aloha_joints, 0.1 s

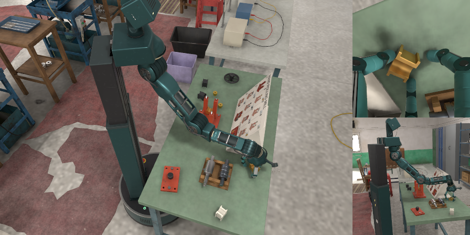R joints 39 38 59 34 -75 122, 540 -295 18, 0 0 -100, -96 -29 0, 59, tips 0 -38 153, 32 18 153, -34 19 152. Torso joints 662. Base. Camera 93 -958 1233, 6 66 -75, 99 -12 -2
[0.678, 0.669, 1.028, 0.585, -1.304, 2.126, 0.40, 0.000, -0.038, 0.153, 0.032, 0.018, 0.153, -0.034, 0.019, 0.152, 0.662, 0.000, 0.000, 0.000]

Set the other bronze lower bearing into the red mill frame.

[0.678, 0.669, 1.028, 0.585, -1.305, 2.126, 0.37, 0.000, -0.039, 0.153, 0.027, 0.015, 0.153, -0.030, 0.017, 0.152, 0.662, 0.000, 0.000, 0.000]
